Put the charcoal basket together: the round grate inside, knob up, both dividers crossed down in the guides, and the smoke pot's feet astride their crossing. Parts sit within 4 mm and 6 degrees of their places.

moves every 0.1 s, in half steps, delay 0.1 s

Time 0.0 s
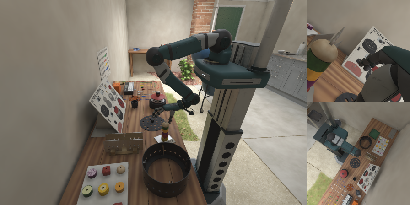C529 R515632434453588491412453493096t515488623i521606624m504606625e503536437

hold
Rm500498500
Ri498500500m500481499
Ri496500500m500456485
Ri495500500m501444462
Rm502458456
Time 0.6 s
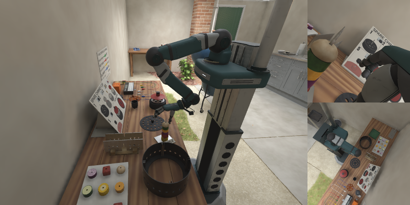C529 R515632434453588491412453493081t515488623i518606624m504562610e503536437

Ri498500500m502481468
hold
Rm501498493
Rt500501500i499499500m500500495
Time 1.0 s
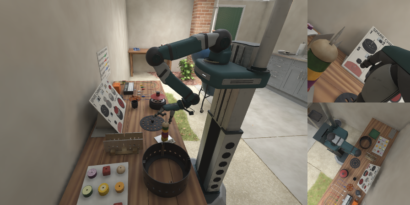C529 R515632434453588491412453493072t515488623i516605624m506543578e503536437

R498500503501502498500t500511501i499489501
R497502508501504496500t500514501
R493504517502506491500t500515501i500485501
R485508527502510487500t500513500i500487500
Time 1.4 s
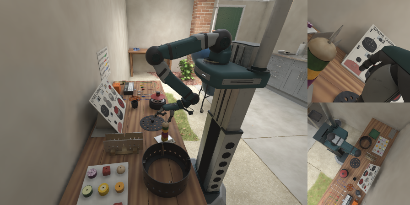C529 R515633436456590492411456495052t515501624i515593625m506544574e502534439

R479512539503514482500t500513500i500487500
R473514550502518477500t500513500i500489500
R470516558503520472500t500512500i500488500
R469516562501520471500t500510500i500490500
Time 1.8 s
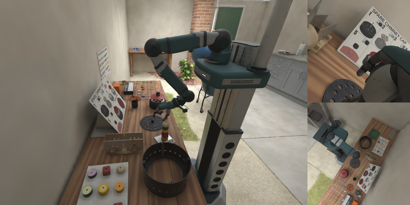C529 R510636445470595499405470506029t515516624i515577625m506544574e500524450

R469516562500520470500t500507500i500495500
R469516562500518470500t500502500i500497500
R472516559499516472500t500499500i500499500
R475514551498514476500t501504499i501492499m500500499
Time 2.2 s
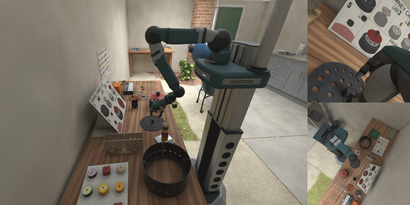C529 R504640458490599501402490518021t515522624i515572625m506544574e502511462

R482510539499510482500t500501500i500499500m500500501
R488506526499506487500t500507499i500493499m500500499
R494502515t499500500i499503500m500500501
Rt500499500
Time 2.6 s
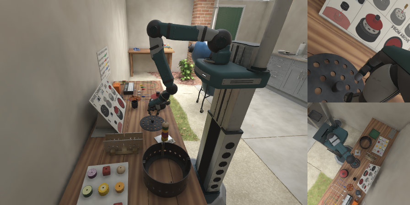C529 R502642463500600500403500523014t515526624i515567625m506543574e503506467

hold
hold
hold
R500506497
R499512492500498500500
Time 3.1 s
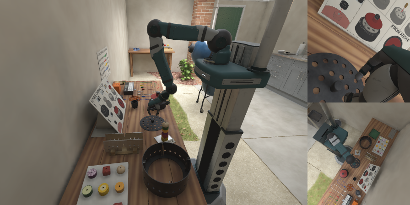C529 R502642464500600500403500523019t515523624i515571625m506544575e503506467

R496524485500494500500
R494536481500494500500
R493542485500494500500
R497540490
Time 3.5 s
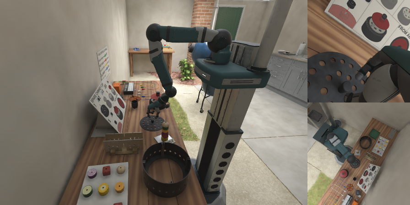C529 R500649460500600500402500519019t515523624i515571625m506544575e502513464

R499530494
R500520497
R500510500
hold
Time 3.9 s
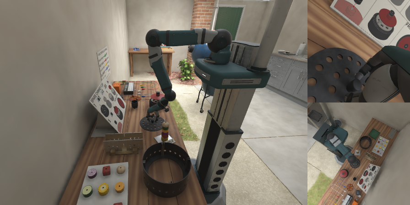C529 R500654460500600500402500519019t515523624i515571625m506544575e502518463

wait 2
Rt500504500i500496500
hold
Rt500504500i500496500
Rt500503500i500496500
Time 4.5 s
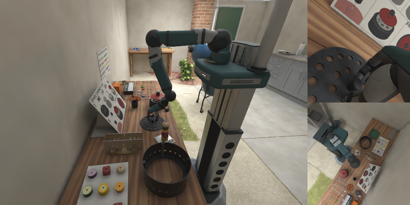C529 R500654460500600500402500519014t515526624i515568625m506544575e502518463

Rt499503500i500496500
Rt499503500i500496500
Rt500503500i501496500
Rt500503500i500501500
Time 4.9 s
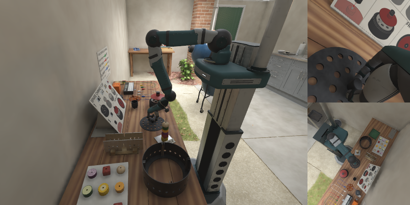C529 R500654460500600500402500519009t515530624i515564626m506544575e502518463

Rt501500500i500499500
R500500500t501512497i502487496m500500498
Rt502524491i504474490m500500497
Rt504532486i506467484m500500497
Ri506469485m500500497
Rt504532486i506468485m500500497
Rm500500497
Ri506468484m500500497
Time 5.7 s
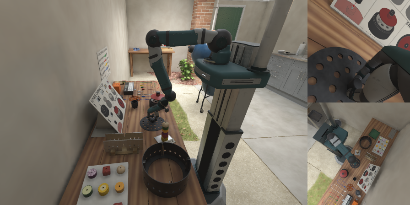C529 R500654460500600500402500519005t515532624i516561625m506544570e502518463

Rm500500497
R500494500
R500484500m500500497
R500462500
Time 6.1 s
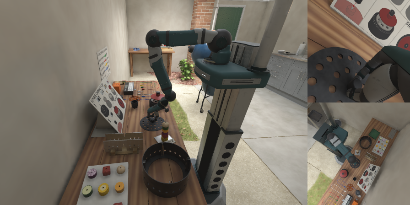C529 R500653460500600500402500519006t515532624i515561625m506544567e502517463

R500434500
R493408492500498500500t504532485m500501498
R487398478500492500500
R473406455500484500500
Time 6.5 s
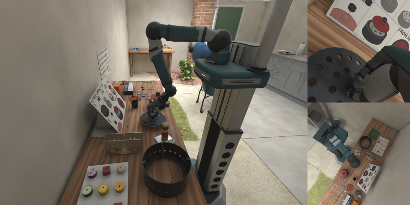C529 R500639459500600500402500518006t515532624i515561625m507544564e503500461

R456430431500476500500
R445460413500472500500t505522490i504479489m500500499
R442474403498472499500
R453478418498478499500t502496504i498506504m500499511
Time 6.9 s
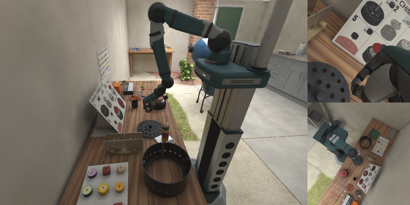C529 R491627444500600500400500501000t513543621i518550622m507545563e506486446

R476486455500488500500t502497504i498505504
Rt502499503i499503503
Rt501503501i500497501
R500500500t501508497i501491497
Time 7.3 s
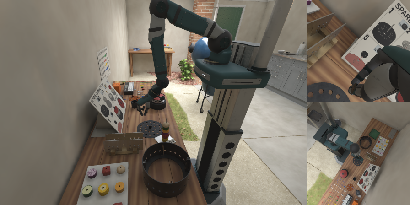C529 R486624436500600500400500493000t515540625i516555626m507544574e507484442

R503506502t501504498i501495498
R508514506t500493499i499507499
R519532511500504500500t500485500i498517501
R529548519500506500500t500484500i498519500
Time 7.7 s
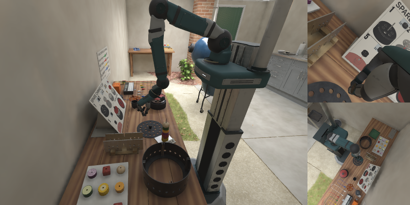C529 R487626437500600500400500493000t515538624i516553626m507544574e506487442

R536558522500506500500
R539560521500506500500
R531548518500506500500
R522532514500504500500
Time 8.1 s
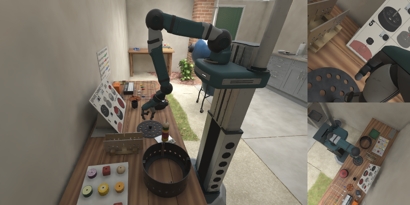C529 R494638441500600500400500498018t515524624i515570626m507544574e502501446

R511516508
hold
hold
R500506500
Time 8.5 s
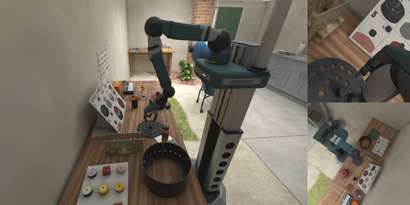C529 R497641443500600500400500499019t515523624i515571626m507544574e501504446

R500516500
R502530501
R500540503
R500544503
